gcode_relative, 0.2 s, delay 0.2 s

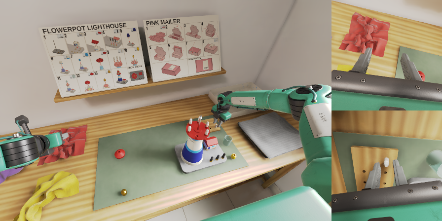R 649 -500 839, 0 0 -100, -97 -26 0, 26. L 599 328 1047, 74 6 -67, 8 -100 0, 61. Base. Head -15 44. Camera 135 -21 1551, 70 -18 -69, -26 -97 0

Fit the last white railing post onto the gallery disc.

T1 G91 G1 X-0.4 Y0.0 Z-2.2
